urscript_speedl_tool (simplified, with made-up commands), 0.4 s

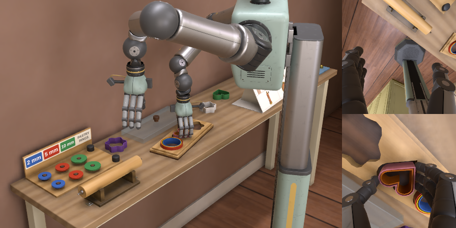R 50 1019 1965, 0 100 0, 26 0 -96, 66, tips 0 -47 145, 23 37 147, 0 37 147, -23 37 147. L -115 716 1502, 0 100 0, 19 0 98, 126, tips 0 76 145, 23 -74 147, 0 -74 147, -23 -74 147. Base. Camera 1879, 0 43 90, 100 0 0

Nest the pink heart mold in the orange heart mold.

right: speedl(in_tool([0.002, -0.002, -0.019, 0.00, 0.00, 0.00]), a=5)
right: rq_move(99)
right: set_thumb([0.000, -0.020, 0.000])
right: set_index([0.000, 0.022, 0.000])
right: set_middle([0.000, 0.022, 0.000])
right: set_ring([0.000, 0.019, 0.000])
left: speedl(in_tool([0.000, 0.000, 0.000, 0.00, 0.00, 0.00]), a=5)
left: rq_move(0)
left: set_thumb([0.000, 0.000, 0.000])
left: set_index([0.000, 0.000, 0.000])
left: set_middle([0.000, 0.000, 0.000])
left: set_ring([0.000, 0.000, 0.000])
set_base([0.000, 0.000, 0.000])
